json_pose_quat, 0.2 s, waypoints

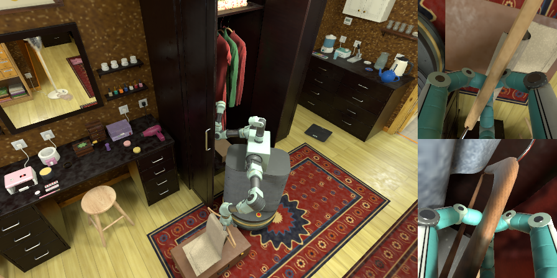R 560 -489 948, 77 -54 -33, -58 -82 -2, 7, tips 0 -16 132, 3 8 129, -8 5 131. L 194 525 542, -5 -2 -100, 4 100 -2, 0, tips 0 5 133, 5 -4 133, -5 -4 132. Camera 149 1477 2275, 14 -73 -67, -98 -18 0
{"right": {"position": [0.560, -0.489, 0.948], "rotation": [0.168, 0.774, -0.253, 0.555], "gripper": 0.007, "thumb": [0.000, -0.016, 0.132], "index": [0.003, 0.008, 0.129], "middle": [-0.008, 0.005, 0.131]}, "left": {"position": [0.194, 0.525, 0.542], "rotation": [0.025, -0.023, -0.999, 0.010], "gripper": 0.000, "thumb": [0.000, 0.005, 0.133], "index": [0.005, -0.004, 0.133], "middle": [-0.005, -0.004, 0.132]}}

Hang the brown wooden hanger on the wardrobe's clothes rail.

{"right": {"position": [0.561, -0.490, 0.976], "rotation": [0.169, 0.773, -0.253, 0.556], "gripper": 0.000, "thumb": [0.001, 0.003, 0.116], "index": [-0.010, -0.006, 0.109], "middle": [0.004, -0.012, 0.120]}, "left": {"position": [0.195, 0.525, 0.571], "rotation": [0.024, -0.023, -0.999, 0.010], "gripper": 0.021, "thumb": [0.000, -0.014, 0.116], "index": [-0.019, 0.010, 0.107], "middle": [0.018, 0.010, 0.106]}}
